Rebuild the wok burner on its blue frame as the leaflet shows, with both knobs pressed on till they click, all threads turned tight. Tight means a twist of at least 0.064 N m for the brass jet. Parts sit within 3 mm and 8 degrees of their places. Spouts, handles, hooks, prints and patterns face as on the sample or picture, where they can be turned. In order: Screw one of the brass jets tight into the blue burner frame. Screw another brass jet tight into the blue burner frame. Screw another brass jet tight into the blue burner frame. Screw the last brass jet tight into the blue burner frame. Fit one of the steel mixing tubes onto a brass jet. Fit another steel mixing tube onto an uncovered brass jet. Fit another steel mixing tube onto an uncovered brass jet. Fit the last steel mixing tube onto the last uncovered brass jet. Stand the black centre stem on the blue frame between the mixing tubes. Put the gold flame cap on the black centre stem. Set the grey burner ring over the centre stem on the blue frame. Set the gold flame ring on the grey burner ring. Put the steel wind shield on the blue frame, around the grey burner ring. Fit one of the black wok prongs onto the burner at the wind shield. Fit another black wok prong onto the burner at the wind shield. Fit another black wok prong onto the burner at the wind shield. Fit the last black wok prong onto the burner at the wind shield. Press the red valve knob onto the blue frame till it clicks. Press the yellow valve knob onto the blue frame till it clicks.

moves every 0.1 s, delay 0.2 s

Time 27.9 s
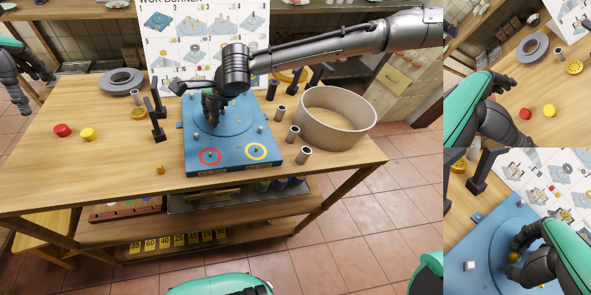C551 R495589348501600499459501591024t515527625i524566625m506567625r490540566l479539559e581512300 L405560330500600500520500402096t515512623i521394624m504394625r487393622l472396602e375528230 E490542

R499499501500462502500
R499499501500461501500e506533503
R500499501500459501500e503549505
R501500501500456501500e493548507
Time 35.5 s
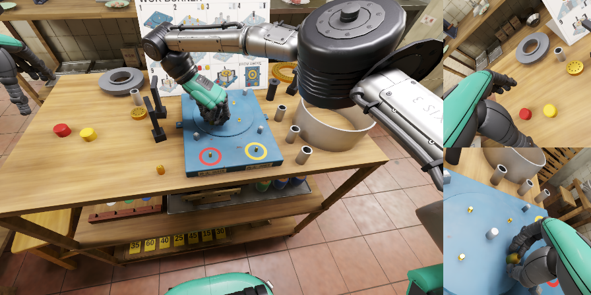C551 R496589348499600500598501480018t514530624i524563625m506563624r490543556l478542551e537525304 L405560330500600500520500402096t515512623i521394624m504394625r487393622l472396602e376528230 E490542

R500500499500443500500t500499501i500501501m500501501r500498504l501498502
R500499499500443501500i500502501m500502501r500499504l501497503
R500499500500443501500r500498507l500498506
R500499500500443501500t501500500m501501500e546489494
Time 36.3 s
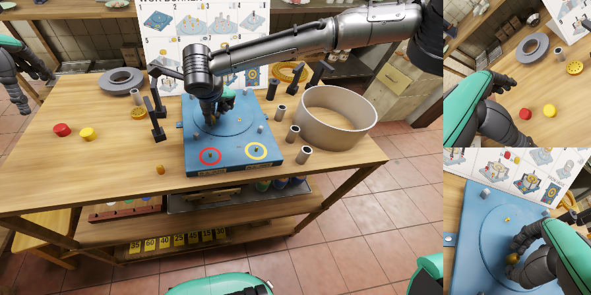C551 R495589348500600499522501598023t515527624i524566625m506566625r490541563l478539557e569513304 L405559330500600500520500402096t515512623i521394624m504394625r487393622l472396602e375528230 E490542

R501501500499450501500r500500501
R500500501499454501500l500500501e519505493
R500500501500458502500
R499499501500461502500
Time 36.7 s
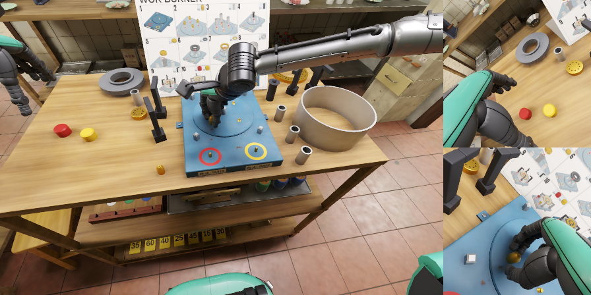C551 R495589348502600499448502586023t515527624i524566625m507566625r490541565l478539559e584514300 L405560330500600500520500402096t515512623i521394624m504394625r487393622l472396602e375528230 E490542

R500500501499462501500
R500499501500460501500
R500500501500458501500
R500500500500454501500
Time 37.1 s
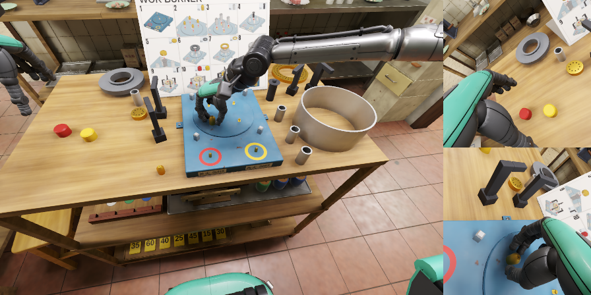C551 R495589348501600500414501550023t515527624i524566625m507566625r490541566l479539560e587520299 L405560330500600500520500402096t515512623i521394624m504394625r487393622l472396602e375528230 E490542

R499500500500448501500
R499500500500444501500
R499500500500442501500e444510516
R499500500500442501500
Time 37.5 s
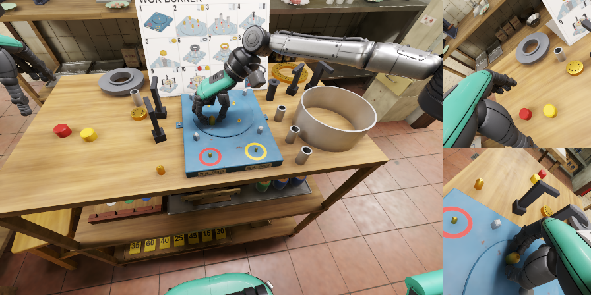C551 R495590348501600500401501483023t515527624i524566625m507566625r490541566l479539560e581531303 L405560330500600500520500402096t515512623i521394624m504394625r487393622l472396602e375528230 E490542

R499499500501442500500
R500500500501442500500
R500500500501442500500
R501500499501450499500
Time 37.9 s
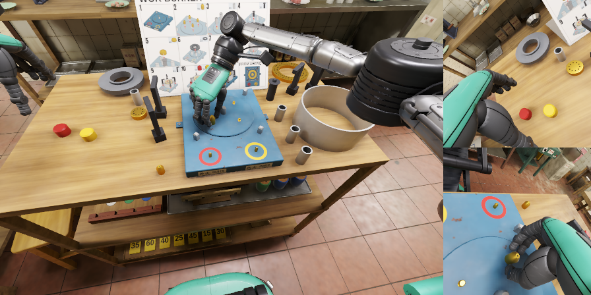C551 R495589348499600501444500417023t515527624i524566625m507566625r490541566l479539560e557535307 L405560330500600500520500402096t515512623i521394624m504394625r487393622l472396602e375528230 E490542

R500499498501464498500e450493488
R501499500501475498500e464491489
R502497502502480499500e473491491
R501499501501482500500
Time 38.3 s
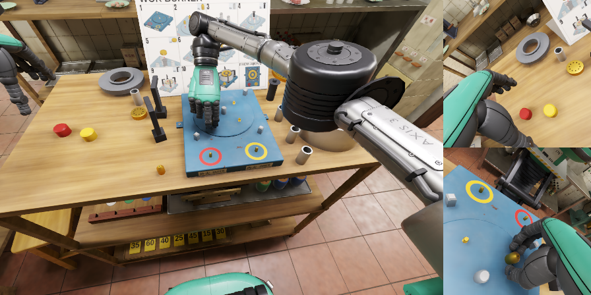C551 R495590347499600500508500400023t515527624i524566625m507566625r490541566l479539560e533535303 L405560330500600500520500402096t515512623i521394624m504394625r487393622l472396602e376528230 E490542

R501499500500482500500e487495494
R501502499500485500500
R502499501500491499500
hold
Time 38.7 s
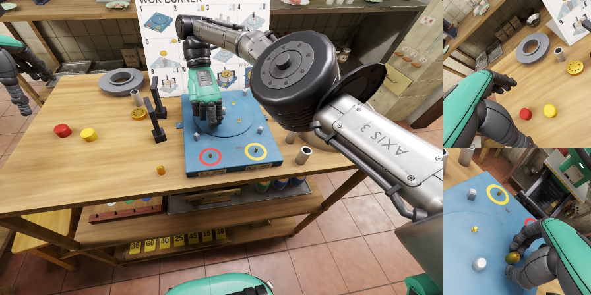C551 R495589348499600501534501406023t515527624i524566625m507566625r490541566l479539560e524533300 L405560330500600500520500402096t515512623i521394624m504394625r487393622l472396602e375528230 E490542

hold
hold
R500500500500501500500t500503500i500497500m500498500
R500500500500503500500t500505500i500495500m500496500
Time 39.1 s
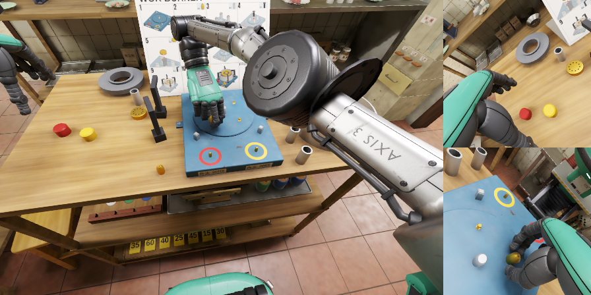C551 R495589348500600501542501409023t515527624i524566625m507566625r490541566l479539560e522532299 L405559330500600500520500402096t515512623i521394624m504394625r487393622l472396602e375528230 E490542

R500500500500506500500t500505500i500494500m500496500
R500499500500510500500t500505500m500495500
R500499500500519500500t500503499i499498499m500499500
R500500500500530499500t501512496i499494498m499496498r500500498l500500498
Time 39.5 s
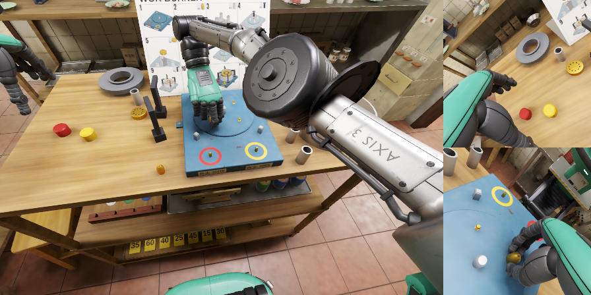C551 R495589348500600501537501407014t515532625i524561626m507562625r490541566l479539560e523533299 L405560330500600500520500402096t515512623i521394624m504394625r487393622l472396602e376528230 E490542

R501500500500543499500t502516494i498492497m499494497r500500497l501500497e547481517
R500500500500551499500e567481518
R499499499501556500500t503518494i498491497m500493497r500500497l501501497e581490515
R499498499501557500500t503520493i498490497m500492497r500500497e582499506
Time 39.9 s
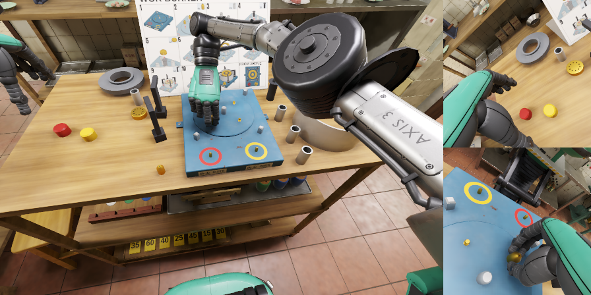C551 R496589348501600501490501400010t514534624i524559625m506560624r490540563l479539557e532530303 L405560330500600500520500402096t515512623i521394624m504394625r487393622l472396602e376528230 E490542

R499497500501558500500t503522491i498489496m500491496l500500498
R499498500500558500500r500500497l500500498
R499498500500558500500t502514495i499492497m500495498l500500498e558481486
R499498500501557500500t501513496r499501497l500501498
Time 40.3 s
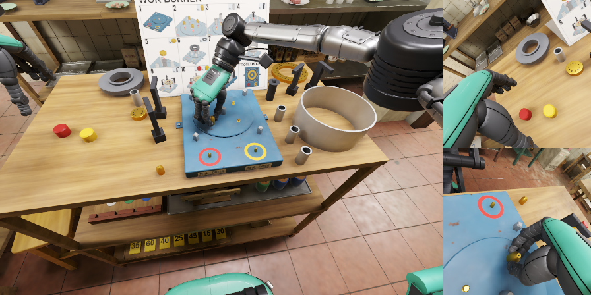C551 R495590348502600501422502437009t515535624i523559625m506559624r491540560l479540555e562527307 L405560330500600500520500402096t515512623i521394624m504394625r487393622l472396602e375528230 E490542

R499498499501555500500t501512496i499493498m500496499l500501498e532467484
R499499499500552501500t501514495i498492497m500495498e514458485 Le500499500
R499499500500543501500t502517494i498491497m499493497r500501499l500501499
R498499500500532500500
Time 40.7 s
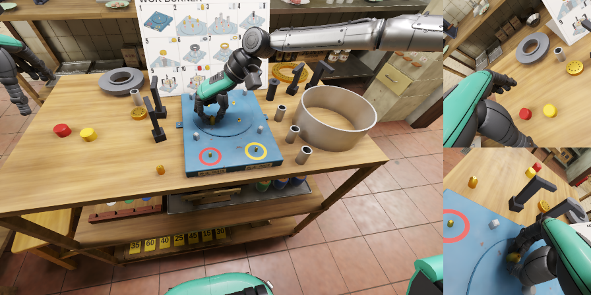C551 R495590348502600500401502510010t515534624i524559625m506560625r490541557l478541552e581518301 L405560330500600500520500402096t515512623i521394624m504394625r487393622l472396602e375528230 E490542

R498499500500525500500
R499499500500523500500t502516495i498492498m500495498r500501499
R500499500500523499500e474470492
R500500500500523499500e483483495
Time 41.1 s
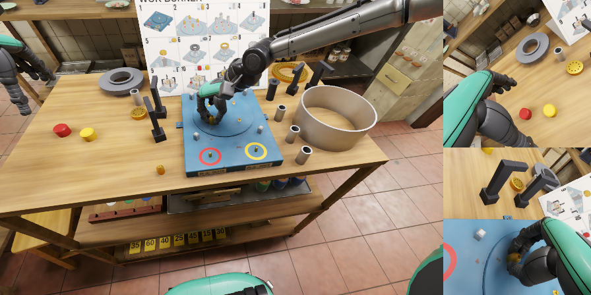C551 R495589348500600499415501552009t514534624i524558625m505559624r490542556l478541551e577501297 L405560330500600500520500402096t515512623i521394624m504394625r487393622l472396602e375528230 E490542

R500500500500525499500t502510497i499495498m500497499e489492498
R500500500500526499500t502509497e493498500
R500500501500527499500t502507498m500498499e499506504
R500500501500530500500t501507498i499495498e503515508
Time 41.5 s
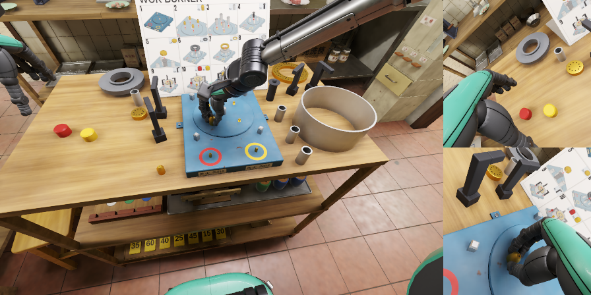C551 R495590348501600499436501577010t514534624i524559626m506560625r490543556l478542551e570492295 L405560330500600500520500402096t515512623i521394624m504394625r487393622l472396602e375528230 E490542

R500499501500541500500t501509498m500497499e501524513
R500500501500551499500t501510497e494536519
R501499501500557499500t502513496i499494498m500496498e481534519
R501499501500558499500t502514495i499493498m500495498
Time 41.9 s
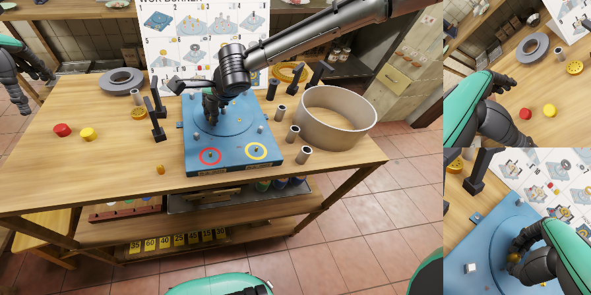C551 R495589348500600499480501598010t514533624i524559625m506560625r490543556l478542551e570497298 L405559330500600500520500402096t515512623i521394624m504394625r487393622l472396602e375528230 E490542

R501499500500558498500t502515495e454512509
R501499500500558498500i498494498m500496499e456519508
R501499500500558498500t502514496m500497499
R501499500500558499500
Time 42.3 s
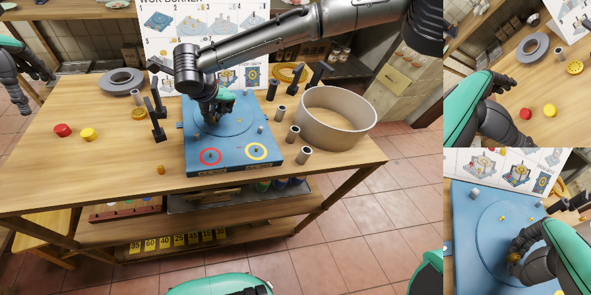C551 R495589348499600499548501588010t515533624i524558625m506559624r490543556l478542551e559507303 L405560330500600500520500402096t515512623i521394624m504394625r487393622l472396602e376528230 E490542

R501499500500558499500t502513496i499495498e462522500
R501499500500558499500t502512497m500498499
R500499500500557499500t502511497i499496499
R500499500499551500500
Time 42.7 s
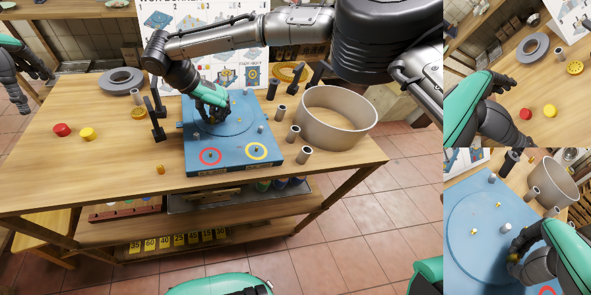C551 R495589348499600500599501517010t514533624i524558625m506559625r490543556l478542551e543517305 L405559330500600500520500402096t515512623i521394624m504394625r487393622l472396602e376528230 E490542

R501499500499531500500t502510497
Rt502509497m500498499
Rt502508498i499496499
hold
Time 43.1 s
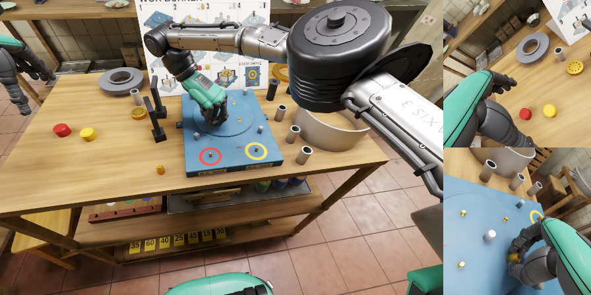C551 R495589348500600500592500460010t514533624i524558625m506559625r490543556l478542551e533526303 L405560330500600500520500402096t515512623i521394624m504394625r487393622l472396602e376528230 E490542

Ri499497499m500499500
Rt501504499i500499499
R500499499500498501500t500500499i500501500m500501500
R500500499500496501500t500499500i500501500
R500500500500492500500t500499500i500502500m500502500
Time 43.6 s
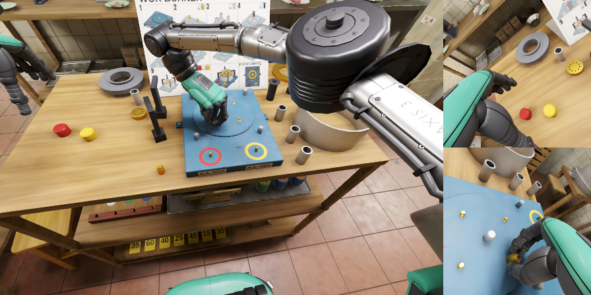C551 R495589348500600500592500461011t514532625i523559625m506559625r490543556l478542551e533526303 L405560330500600500520500402096t515512623i521394624m504394625r487393622l472396602e376528230 E490542

R500500500500483500500t500498500i500502500m500503500
R500500499500472500500t500496500i500504500m500504500
R501500500500459501500i500506500m500504500r500500503l500499501
R501500500500449501500m500503500r500499504l501498505
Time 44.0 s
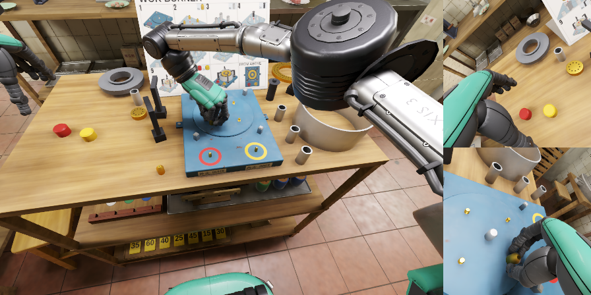C551 R495589348499600500596501472015t514530624i524561625m506562625r490543556l478542551e534525304 L405560330500600500520500402096t515512623i521394624m504394625r487393622l472396602e375528230 E490542

R501499500500444501500m500502500r500498507l500499504
R500499499500442501500t501500500r500499504l500499503e537477500
R500499499500442501500r500500503l500500502
R500500499500442501500r500500502e544481495
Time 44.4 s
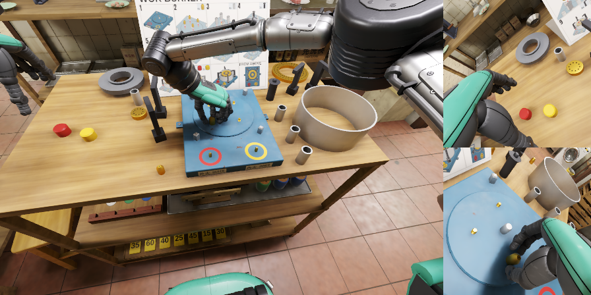C551 R496590348499600499593501537024t514527624i524567625m506566625r490541560l478540555e546518305 L405560330500600500520500402096t515512623i521394624m504394625r487393622l472396602e375528230 E490542

R500500499500442501500r500500502l501500502
R500499499500442501500r500500502e549493491
R500499500500442501500l500500502
R500500500500442502500r500499501e545503489
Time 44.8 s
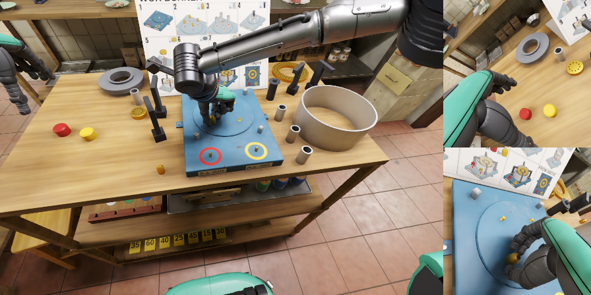C551 R495589348500600499536501593024t515527624i524567625m506566625r490541564l478540557e563510304 L405559330500600500520500402096t515512623i521394624m504394625r487393622l472396602e376528230 E490542

R500501500500447502500r500499501
R500500500499453501500
R500500501499457501500e516505495
R500499501499460501500
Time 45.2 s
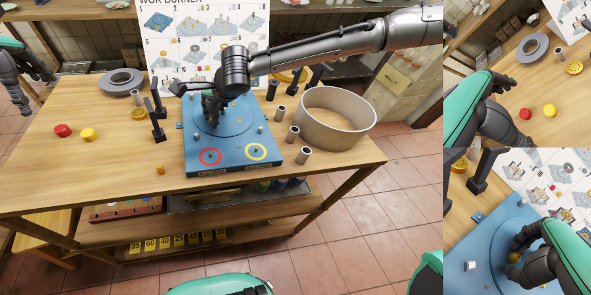C551 R495590348501600499459501591024t515527624i524567625m506566625r490540566l478540559e581511300 L405560330500600500520500402096t515512623i521394624m504394625r487393622l472396602e375528230 E490542

R500498502500462502500e511521500
R499499501500462502500e510539503
R500500501500460501500e506550504
R501500501500456501500e494552506
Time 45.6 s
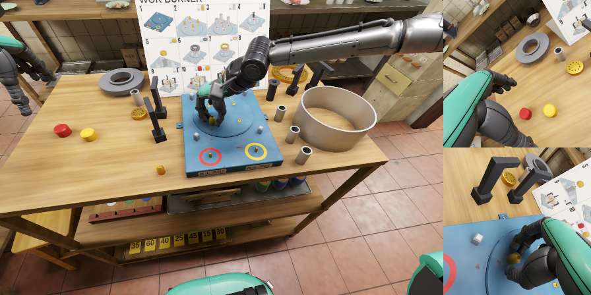C551 R495589348502600500416502554024t515527624i524567625m506566625r490540566l478540559e586515299 L405560330500600500520500402096t515512623i521394624m504394625r487393622l472396602e376528230 E490542

R501500501500452501500
R500500500500447501500
R499499500500443501500
R499500500500441501500
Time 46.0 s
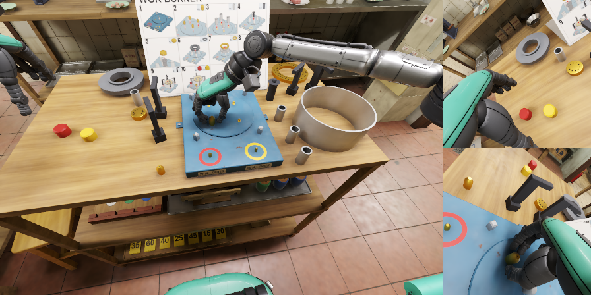C551 R495590348501600500400501497024t515527624i524567625m506566625r490540566l478540559e584534301 L405560330500600500520500402096t515512623i521394624m504394625r487393622l472396602e375528230 E490542

R499500500500441501500e433499512
R499500500501441500500
R499498500501446500500
R499498500501460499500
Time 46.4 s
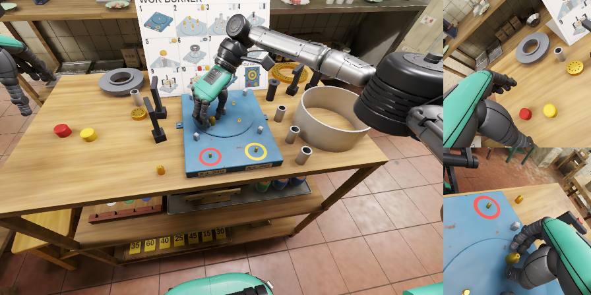C551 R495590348500600500432500426024t515527624i524567625m506566625r490540566l478540559e563538306 L405560330500600500520500402096t515512623i521394624m504394625r487393622l472396602e375528230 E490542

R501499500501473499500
R502499501501479499500
R501499500501479499500
R500500499501479499500e473492493
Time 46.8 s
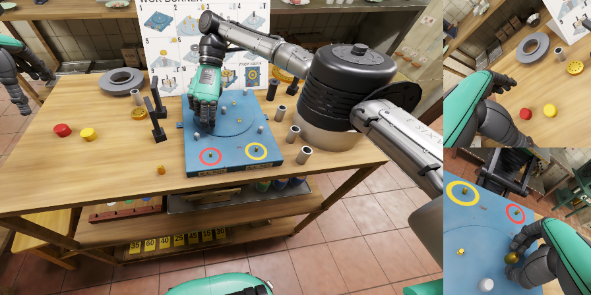C551 R495590348499600500485500401024t515527624i524567625m506566625r490540566l478540559e541536305 L405560330500600500520500402096t515512623i521394624m504394625r487393622l472396602e376528230 E490542

R500500500501484499500
hold
R500500500
hold
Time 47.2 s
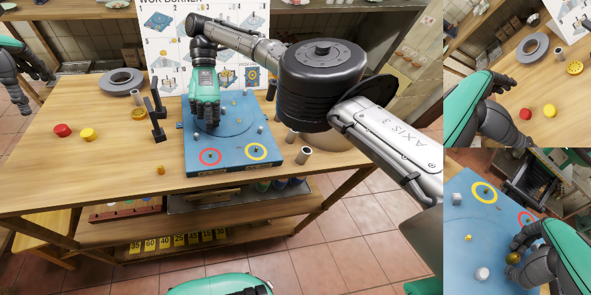C551 R495590348500600501512501401024t515527624i524567625m506566625r490540566l478540559e531534303 L405560330500600500520500402096t515512623i521394624m504394625r487393622l472396602e376528230 E490542

hold
R500499499500501500500t500504500i500497500m500498500
R500499499500502500500t500505500i500495500m500496500
R501499500500506500500t500505500i500495500
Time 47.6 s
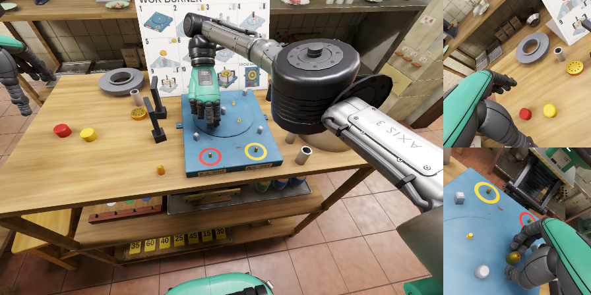C551 R495590348500600501513501401024t515527624i524567625m506566625r490540566l478540559e529535302 L405560330500600500520500402096t515512623i521394624m504394625r487393622l472396602e375528230 E490542

R500500500500510500500t500505500i500495500m501496500
R500500500500519500500t500505500i500495500m501496500
R500500500500530500500t500500499i500497500m500496500e540495510
R501500500500543500500t500502499m499500500
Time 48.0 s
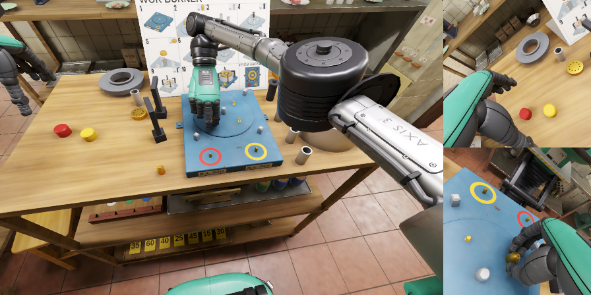C551 R495589348500600501505501400014t515532625i524561625m506562625r490540566l478540559e532534303 L405560330500600500520500402096t515512623i521394624m504394625r487393622l472396602e375528230 E490542

R501500500500553500500t501512497i499494498m499497499r500500499l501500499e570493507
R501499500500558500500t503522493i498490496m500493496r500500497l501500498
R500499500500559500500t504527490i497487495m500489495l501500497e570491493
R499499499500559500500t505525490i497486495r500500497
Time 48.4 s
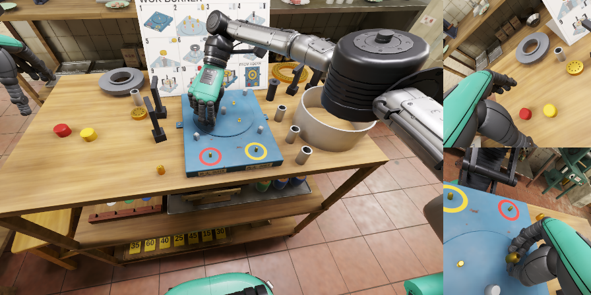C551 R495590348501600501453502412011t514533624i524560626m506560625r490540566l478540559e553532307 L405560330500600500520500402096t515512623i521394624m504394625r487393622l472396602e375528230 E490542

R499499499500558500500r500500497l500500498e554483485
R499499499500555501500t504523491i497487495m499491496r500500497l500500498
R499499499500552500500t505525489i497486494m499490495r500500497l500501498e528471486
R499499499500546500500r500500497l500501498
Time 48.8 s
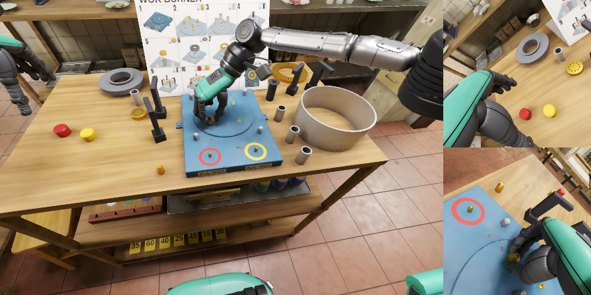C551 R495590349502600500403502474008t514535624i524559626m506558625r490540562l479540556e578528304 L405560330500600500520500402096t515512623i521394624m504394625r487393622l472396602e375528230 E490542

R499499500500539500500i498486495m500491496l500501498e501461492
R499499500501534500500r500501498l500501498
R499499500501533499500e484464496
R499500499500533499500e489480498
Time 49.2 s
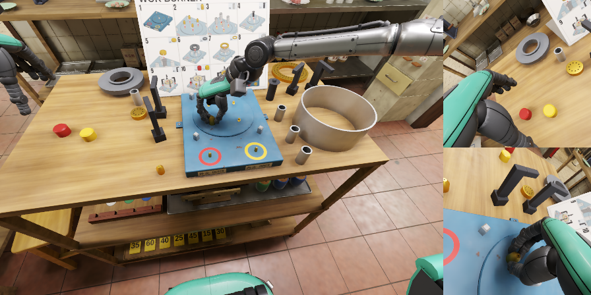C551 R495590348501600499407501538008t514535624i524559625m505558624r490540558l479541553e585515299 L405559330500600500520500402096t515512623i521394624m504394625r487393622l472396602e375528230 E490542

R499500500500534499500t506525490r499501499l500500499e494498502
R499500500500534499500e495511506
R499500501500541498500e491517510
R499500501500550498500r500502499
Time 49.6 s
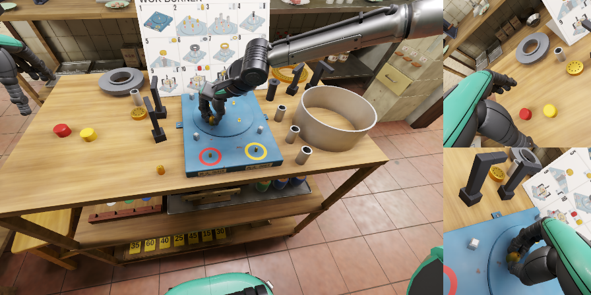C551 R496590348500600499434501575008t513535624i525559625m506558625r490541557l478542552e582506298 L405560330500600500520500402096t515512623i521394624m504394625r487393622l472396602e375528230 E490542

R499500501501557498500
R499499501501559498500e453498512
R500499501500559498500
R501499502500559497500t508524491e447508509
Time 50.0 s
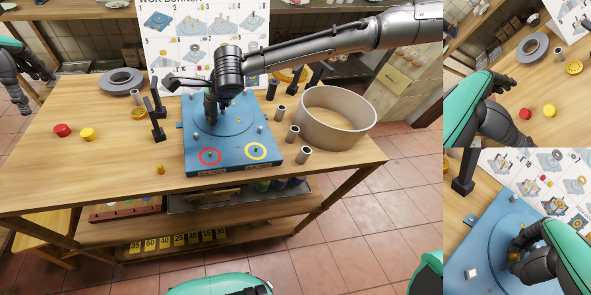C551 R495590348499600498493502600008t514535624i525559626m506558625r490543556l478541551e575511302 L405560330500600500520500402096t515512623i521394624m504394625r487393622l472396602e375528230 E490542

R501499501500560497500
R501499501500560497500t512523491i496489495e452515503
R502499500499560498500e455515500
R500499500500481501500t516522492
